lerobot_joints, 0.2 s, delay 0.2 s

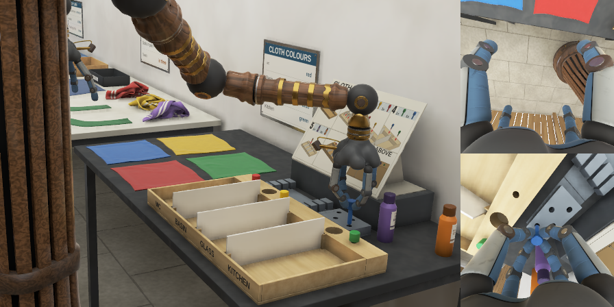R joints -20 57 91 91 -57 -89 -38, 615 -531 922, 0 1 -100, 83 -55 0, 20, tips 0 -20 178, 19 0 178, 0 19 179, -20 0 178. L joints 89 69 -92 131 73 -102 155, 465 426 1109, 0 0 -100, 42 -91 0, 195, tips 0 110 179, 110 0 179, 0 -110 179, -110 0 179. Torso joints 501. Base. Camera -902 -1104 1521, 81 52 -29, 55 -84 3
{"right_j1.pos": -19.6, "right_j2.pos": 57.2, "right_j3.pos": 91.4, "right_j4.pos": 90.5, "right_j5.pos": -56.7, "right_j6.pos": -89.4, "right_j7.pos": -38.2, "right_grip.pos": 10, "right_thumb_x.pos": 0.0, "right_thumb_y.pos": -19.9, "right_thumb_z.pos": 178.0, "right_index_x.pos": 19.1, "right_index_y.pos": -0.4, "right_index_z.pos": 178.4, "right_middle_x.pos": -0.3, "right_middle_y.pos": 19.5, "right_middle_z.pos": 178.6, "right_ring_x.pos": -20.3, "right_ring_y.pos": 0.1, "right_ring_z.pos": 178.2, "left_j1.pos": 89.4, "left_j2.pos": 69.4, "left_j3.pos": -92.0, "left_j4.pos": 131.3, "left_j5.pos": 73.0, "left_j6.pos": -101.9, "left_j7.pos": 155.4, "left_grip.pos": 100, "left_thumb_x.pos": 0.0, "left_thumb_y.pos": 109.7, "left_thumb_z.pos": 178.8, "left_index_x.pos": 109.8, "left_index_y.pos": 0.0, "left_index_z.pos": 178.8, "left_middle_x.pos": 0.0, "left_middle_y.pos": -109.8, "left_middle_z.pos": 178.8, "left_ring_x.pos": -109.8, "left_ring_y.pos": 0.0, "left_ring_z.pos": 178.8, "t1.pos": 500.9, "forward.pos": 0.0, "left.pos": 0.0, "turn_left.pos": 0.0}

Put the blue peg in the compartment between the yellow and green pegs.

{"right_j1.pos": -20.0, "right_j2.pos": 58.0, "right_j3.pos": 90.3, "right_j4.pos": 92.6, "right_j5.pos": -57.6, "right_j6.pos": -91.4, "right_j7.pos": -38.9, "right_grip.pos": 2, "right_thumb_x.pos": 0.0, "right_thumb_y.pos": -6.0, "right_thumb_z.pos": 170.1, "right_index_x.pos": -2.5, "right_index_y.pos": -0.2, "right_index_z.pos": 166.2, "right_middle_x.pos": -0.3, "right_middle_y.pos": -1.5, "right_middle_z.pos": 166.5, "right_ring_x.pos": 0.5, "right_ring_y.pos": 0.1, "right_ring_z.pos": 166.2, "left_j1.pos": 89.5, "left_j2.pos": 69.4, "left_j3.pos": -92.0, "left_j4.pos": 131.3, "left_j5.pos": 73.0, "left_j6.pos": -101.9, "left_j7.pos": 155.4, "left_grip.pos": 100, "left_thumb_x.pos": 0.0, "left_thumb_y.pos": 109.7, "left_thumb_z.pos": 178.8, "left_index_x.pos": 109.8, "left_index_y.pos": 0.0, "left_index_z.pos": 178.8, "left_middle_x.pos": 0.0, "left_middle_y.pos": -109.8, "left_middle_z.pos": 178.8, "left_ring_x.pos": -109.8, "left_ring_y.pos": 0.0, "left_ring_z.pos": 178.8, "t1.pos": 500.9, "forward.pos": 0.0, "left.pos": -0.1, "turn_left.pos": 0.0}
